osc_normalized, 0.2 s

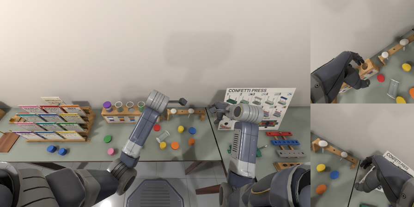R 460 -324 1020, 1 1 -100, 99 -13 0, 56, tips 15 11 125, 23 82 126, 6 83 125, -10 40 66, -22 39 60. L 494 -24 1046, 0 0 -100, -100 0 0, 57, tips 15 -11 124, 24 -83 125, 6 -83 125, -10 -40 66, -22 -39 59. Base. Head 0 52. Camera 107 -1 1588, 61 0 -79, 0 -100 0

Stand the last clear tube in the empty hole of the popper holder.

[-0.013, -0.007, -0.038, 0.000, 0.000, 0.000, -0.18, 0.000, 0.000, 0.000, 0.000, 0.000, 0.000, 0.000, 0.000, 0.000, 0.000, 0.000, 0.000, 0.000, 0.000, 0.000, -0.130, -0.058, -0.163, 0.001, 0.011, 0.235, -0.18, 0.000, 0.000, 0.000, 0.000, 0.000, 0.000, 0.000, 0.000, 0.000, 0.000, 0.000, 0.000, 0.000, 0.000, 0.000, 0.000, 0.000, 0.000, 0.000, 0.000]
